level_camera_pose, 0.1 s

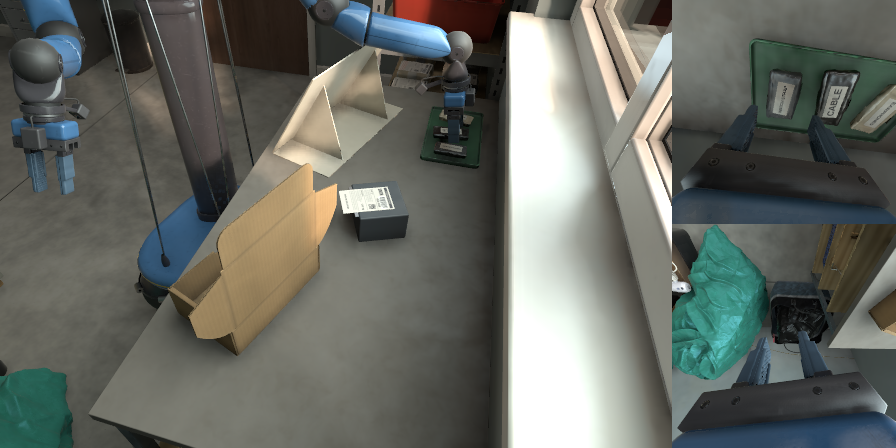R -536 545 647, -8 90 -42, 100 7 -5, 40. L 327 663 1025, 18 98 -6, 31 0 95, 71. Base. Camera 738, 0 71 71, 100 0 0
R366636412492590458600507495040 L582666506518598494531500595071 B500500500

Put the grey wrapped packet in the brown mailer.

L581667506517598495531500595071
